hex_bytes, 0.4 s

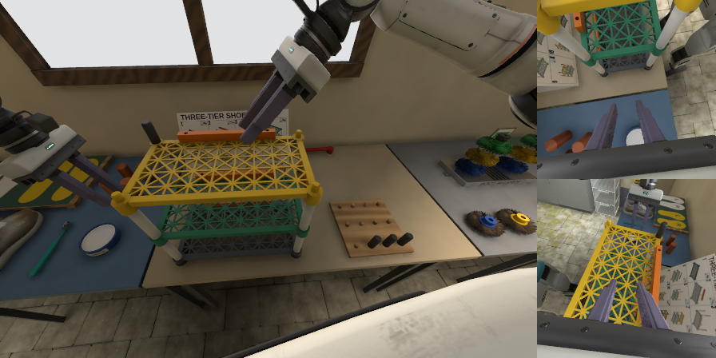R -43 197 320, -63 77 -10, -17 -1 99, 40. L -411 365 286, 26 96 1, 6 0 -100, 38. Base. Head -15 47. Camera 584, 0 73 68, 100 0 0

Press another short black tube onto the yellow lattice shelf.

4316275E392F8096B1B02800800800800800800B45800800800800800
